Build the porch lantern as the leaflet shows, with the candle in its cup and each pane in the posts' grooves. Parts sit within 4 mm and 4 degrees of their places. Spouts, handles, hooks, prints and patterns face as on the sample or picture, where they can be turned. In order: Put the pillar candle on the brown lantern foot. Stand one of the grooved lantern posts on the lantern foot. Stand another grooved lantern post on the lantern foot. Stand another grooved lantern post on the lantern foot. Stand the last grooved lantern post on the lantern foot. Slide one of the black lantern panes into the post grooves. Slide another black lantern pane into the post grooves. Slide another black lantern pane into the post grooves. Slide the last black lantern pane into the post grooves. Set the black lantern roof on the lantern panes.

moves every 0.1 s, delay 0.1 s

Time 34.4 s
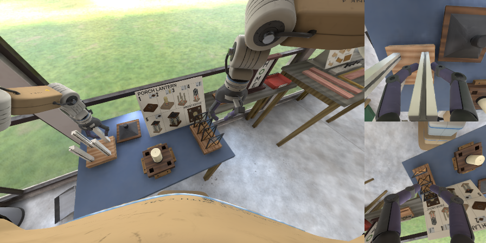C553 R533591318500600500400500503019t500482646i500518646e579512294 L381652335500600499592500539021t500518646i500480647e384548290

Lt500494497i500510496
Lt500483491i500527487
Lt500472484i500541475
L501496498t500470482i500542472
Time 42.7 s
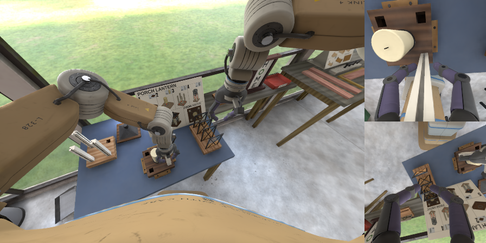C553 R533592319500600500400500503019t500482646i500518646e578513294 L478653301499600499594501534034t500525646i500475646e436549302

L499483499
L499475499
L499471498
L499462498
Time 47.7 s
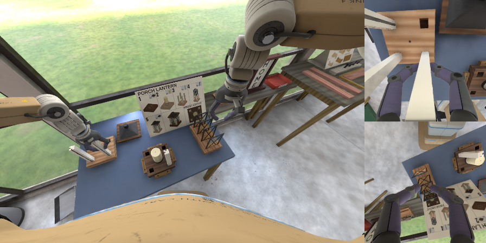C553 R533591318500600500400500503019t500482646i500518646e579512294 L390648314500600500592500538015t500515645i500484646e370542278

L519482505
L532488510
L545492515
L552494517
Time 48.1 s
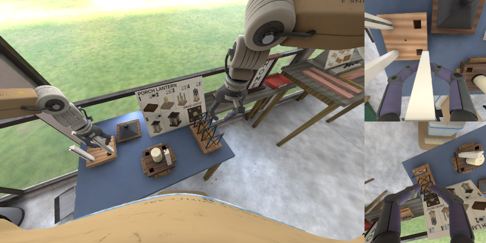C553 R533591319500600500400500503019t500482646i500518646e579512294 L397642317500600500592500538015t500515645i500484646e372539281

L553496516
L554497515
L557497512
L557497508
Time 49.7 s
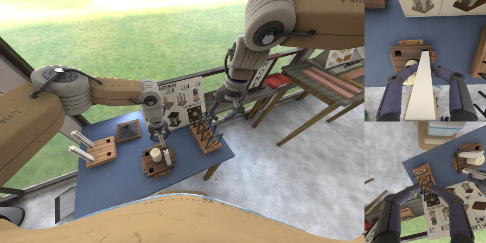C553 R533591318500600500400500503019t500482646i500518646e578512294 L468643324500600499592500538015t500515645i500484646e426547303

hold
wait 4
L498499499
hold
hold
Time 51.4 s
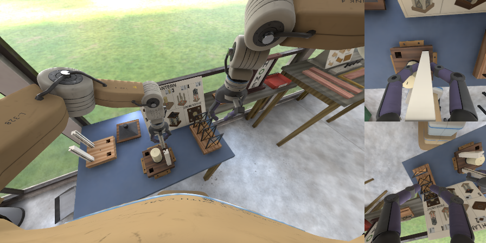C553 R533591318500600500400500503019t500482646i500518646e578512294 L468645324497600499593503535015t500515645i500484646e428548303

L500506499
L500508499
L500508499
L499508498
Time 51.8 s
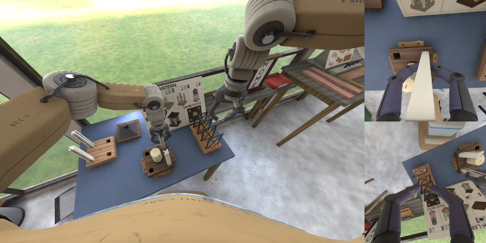C553 R533591318500600500400500503019t500482646i500518646e578512294 L468649324497600499593503535015t500515645i500484646e429550303

L499506498
hold
hold
hold
L499504498
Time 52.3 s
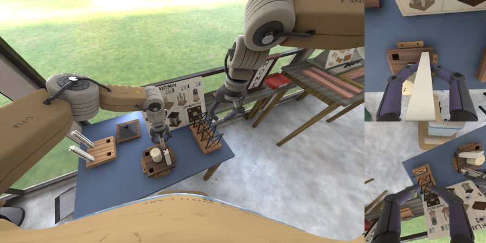C553 R533591318500600500400500503019t500482646i500518646e578512294 L468650324497600499593503535015t500515645i500484646e430551302

L499508498
L499511498
L499511499t500477489i500533482
L499510499t500492497i500512496
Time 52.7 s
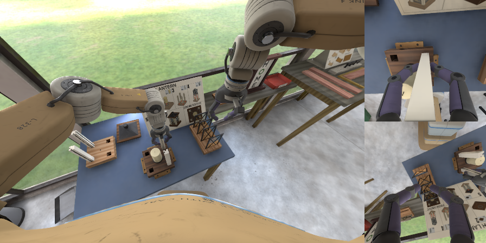C553 R533591318500600500400500503019t500482646i500518646e578512294 L468653324497600499593503535014t500515645i500484646e430553302

L499512498t500501500i500499500
L499512498t500504500i500498500
Lt500506500i500496500
Lt500509501i500493501
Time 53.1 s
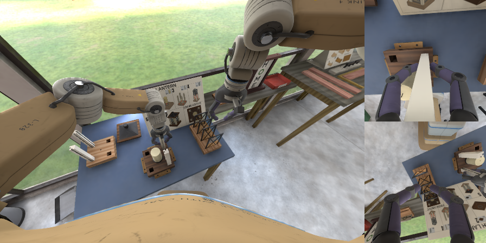C553 R533591319500600500400500503019t500482646i500518646e578513295 L468653325498600500593502536020t500518645i500481646e431554303

Li500493501
L497508496t500504501i500495501
L497504496i500499500
L498501497
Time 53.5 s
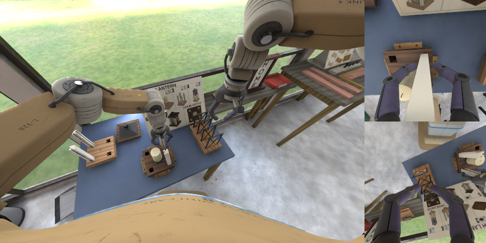C553 R533591319500600500400500503019t500482646i500518646e578513295 L468653325498600500594502535034t500525646i500474647e431554302

L498499497
hold
hold
hold
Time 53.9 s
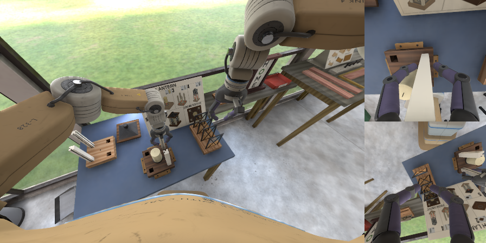C553 R533591318500600500400500503019t500482646i500518646e578512294 L468653324497600500593503535034t500525646i500475646e430553302

hold
hold
L500492498
L500483498
L499476498
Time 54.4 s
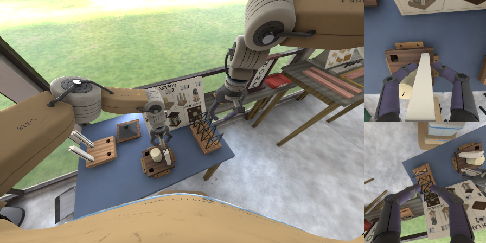C553 R533591318500600500400500503019t500482646i500518646e578512294 L468651324497600500594503535034t500525646i500475646e430551302

L499471498
L500464498
L500458499e497469503
L500457499e500460503
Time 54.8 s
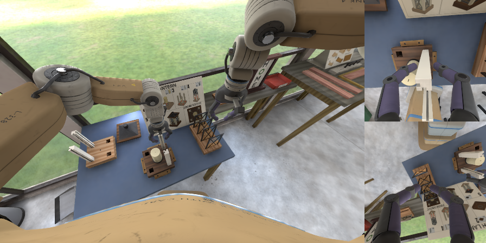C553 R533591318500600500400500503019t500482646i500518646e578512294 L468640324498600500593502535034t500525646i500475646e427545303

L497460499e500461500
L490468498e492472498
L479478499
L463486498
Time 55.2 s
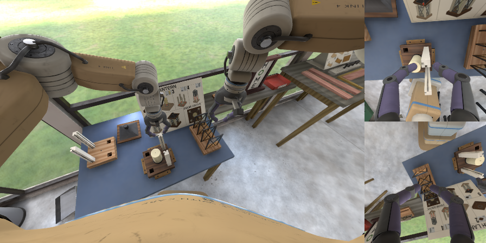C553 R533592318500600500400500503019t500482646i500518646e578513294 L466626324498600500593502535034t500525646i500475646e424531304

L453486500
L446492500499499500500
L444494500
L445496499
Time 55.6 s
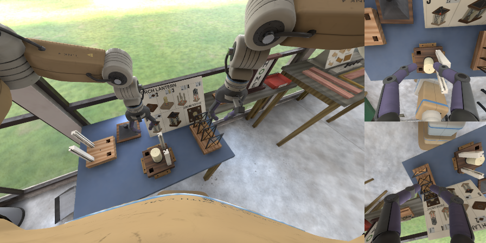C553 R533591318500600500400500503019t500482646i500518646e579512294 L449619324498600500593502536034t500525646i500475646e408526301

L446496500500500500500
L445497500
L446498500500499500500
L446498499
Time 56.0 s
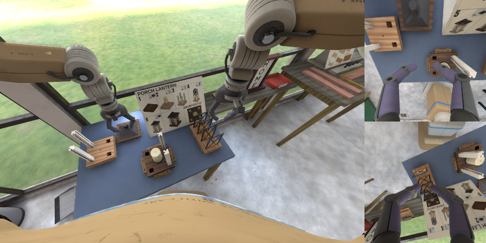C553 R533591318500600500400500503019t500482646i500518646e579512294 L426618325498600499593502536034t500525646i500475646e390525294

L446499499
L445499500501500500500
L445500500
L448501500500499500500
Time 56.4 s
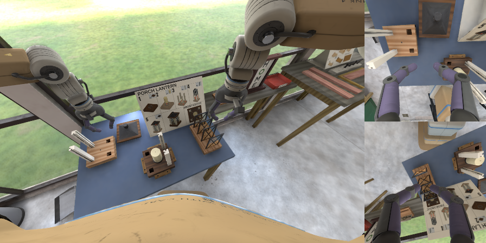C553 R533591318500600500400500503019t500482646i500518646e579512294 L402618325499600499593501537034t500525646i500475646e377526284

L447501500500499500500
L447502500
L448504499
L449507500
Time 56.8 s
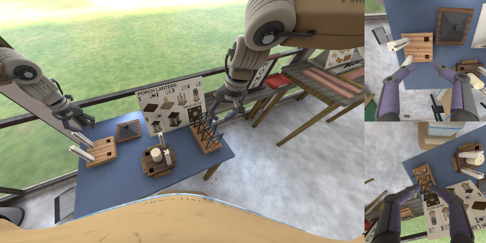C553 R533591318500600500400500503019t500482646i500518646e579512294 L380620326500600499592500538034t500525646i500475646e370527277

L456510500
L470514499
L485517499
L495519499
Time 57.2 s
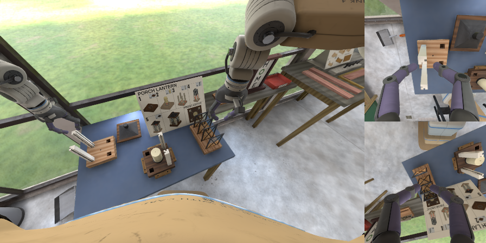C553 R533591319500600500400500503019t500482646i500518646e579512294 L361625326500600499592500538034t500525646i500475646e370531277

L500522499
L502528498501499500500
L501535498
L501538498
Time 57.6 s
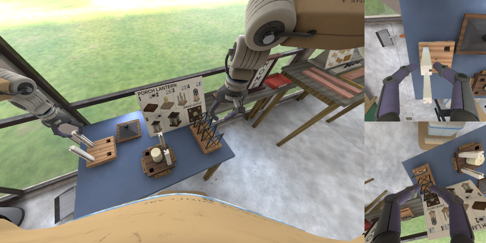C553 R533591318500600500400500503019t500482646i500518646e579512294 L360635326500600500592500538034t500525646i500475646e371537279

L502536499t500495500i500504500
L502525499
L501515498t500495500i500504500
L501505498t500495500i500504500
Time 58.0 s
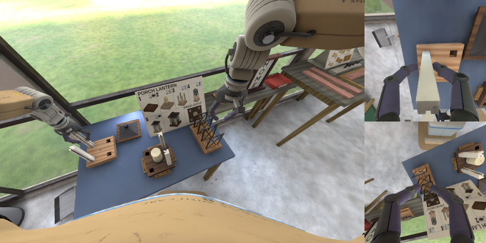C553 R533591318500600500400500503019t500482646i500518646e579512294 L360650326500600499592500539028t500522646i500477646e375547283

L501500498t500495500i500504500
Lt500495500i500504500
Lt500495500i500504500
Lt500494498i500509497
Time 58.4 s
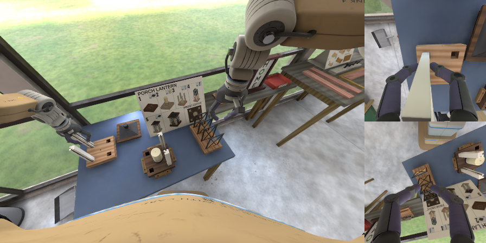C553 R533591318500600500400500503019t500482646i500518646e579512294 L360652326500600500592500539019t500516646i500481647e376549283

Lt500483492i500526488
Lt500473484i500540476
Lt500471483i500542473
L502498498t500471483i500543473
L503497498
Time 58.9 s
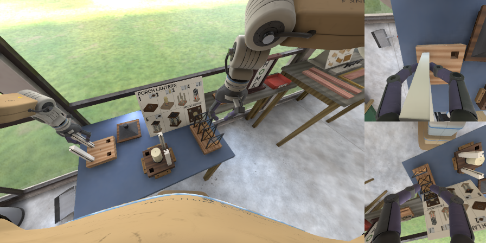C553 R533591318500600500400500503019t500482646i500518646e579512294 L360652326500600500592500539015t500514645i500482646e376549283

hold
hold
hold
L502489499
L502480499
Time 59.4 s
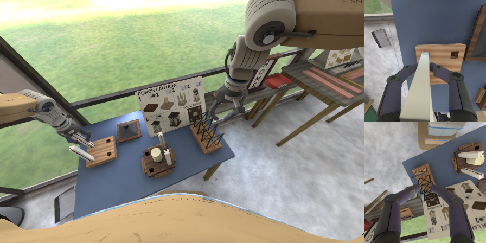C553 R533591318500600500400500503019t500482646i500518646e579512294 L360652326500600500592500539015t500513645i500482646e375548282

L504474498
L508474498
L520477497500496500500
L534481497499491500500
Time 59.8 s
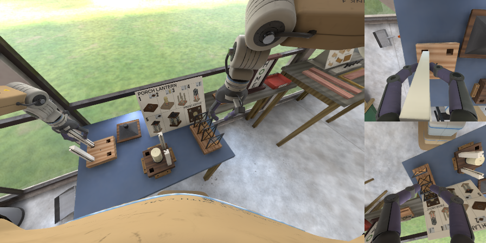C553 R533591318500600500400500503019t500482646i500518646e579512294 L361643326500600500592500539015t500514645i500482646e372542281

L542486498499486500500
L544491498500483500500
L542495497500481500500
L540497497500480500500
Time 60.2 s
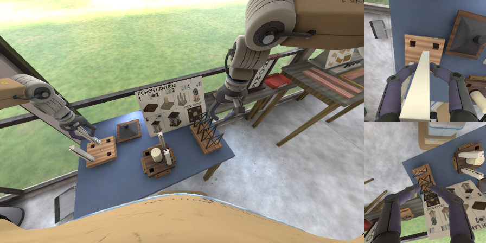C553 R533591318500600500400500503019t500482646i500518646e579512294 L377638326499600500584500555015t500514645i500482646e371539280

L540498498499481499500
L540499498499481499500
L540499496500481500500
L540499494500480500500
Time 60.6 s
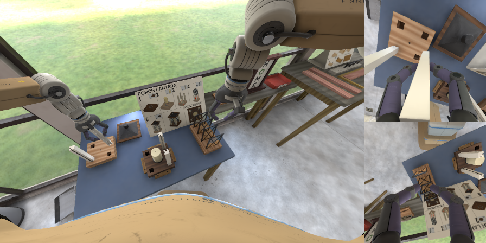C553 R533591318500600500400500503019t500482646i500518646e579512294 L393638326500600500565500576015t500514645i500482646e375540283

L540499492500480500500
L539500489500481500500
L538499486500481499500
L537499483499480499500
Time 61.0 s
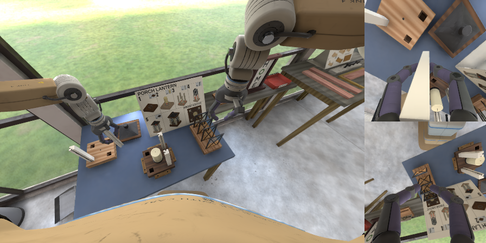C553 R533591318500600500400500503019t500482646i500518646e579512294 L412638322500600500539500592015t500514645i500482646e380543288

L536499481499480500500
L535499479500480500500
L534499477500480500500e515502510
L532500476500481500500e518497512
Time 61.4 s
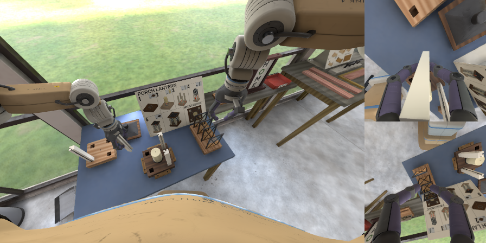C553 R533591318500600500400500503019t500482646i500518646e579512294 L424638315500600499514501599015t500514645i500482646e384546290

L531500475499481500500e520500512
L531500474499480499500e521502511
L532500472499480500500e523501512
L532501473500481500500e529501513
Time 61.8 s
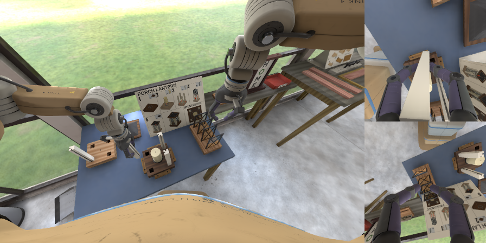C553 R533591318500600500400500503019t500482646i500518646e579512294 L437639305500600499487501599015t500514645i500482646e391546295

L532502474500484500500e532500513
L531503474500488500500e532503511
L523504480499493500500e525505507
L515504486
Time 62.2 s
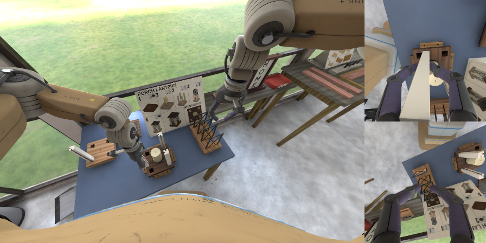C553 R533591318500600500400500503019t500482646i500518646e579512294 L450641295500600499465501594015t500514645i500482646e404546300

L508505493500499499500
L503504497
hold
hold
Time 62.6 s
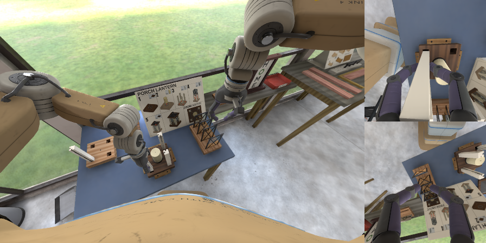C553 R533591318500600500400500503019t500482646i500518646e579513294 L455643291501600499462501592015t500514645i500482646e408549301

L500499498
hold
hold
hold
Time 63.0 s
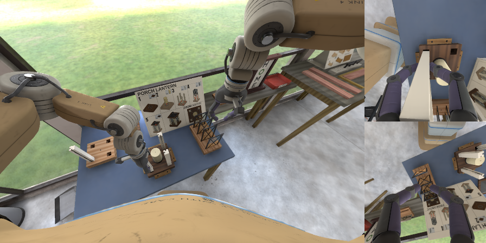C553 R533591318500600500400500503019t500482646i500518646e579513294 L455644291501600499462501592015t500514645i500482646e408549301

hold
hold
L499499500
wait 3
L500500499499499500500
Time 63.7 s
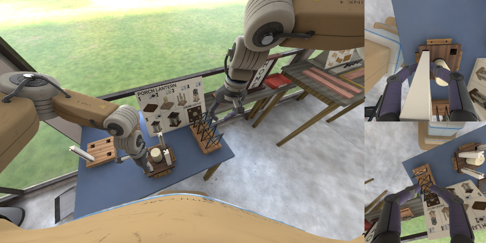C553 R533591318500600500400500503019t500482646i500518646e579513294 L454644291501600499462501592015t500514645i500482646e408549301

L499501500498499500500
L499502501497499500500
L500502501498499500500
L500502500499499500500
